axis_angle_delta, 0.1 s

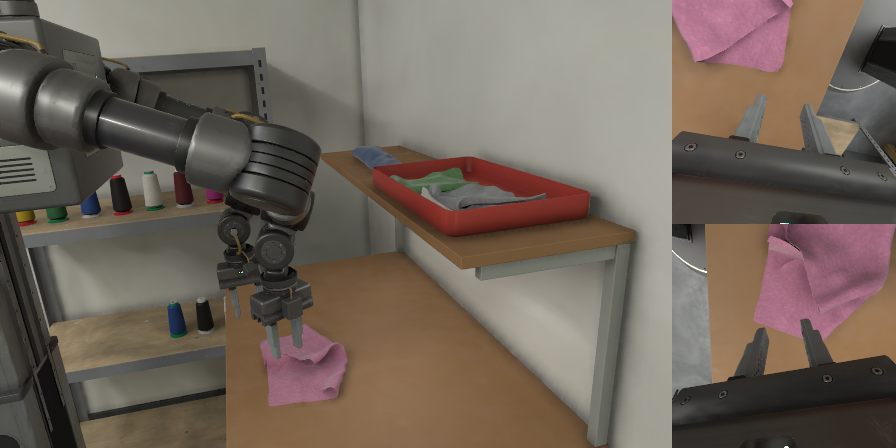R 420 -135 98, 0 0 -100, 89 46 0, 40. L 360 88 78, 4 0 -100, -100 2 -4, 42. Base. Camera 358 -959 592, 20 93 -30, 97 -23 -7

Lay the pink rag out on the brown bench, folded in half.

right position: -1.6 -1.1 -1.2; rotation: 0.00 0.00 -1.00 9.0
left position: 0.4 -0.9 -0.7; rotation: 0.15 0.99 0.00 0.5
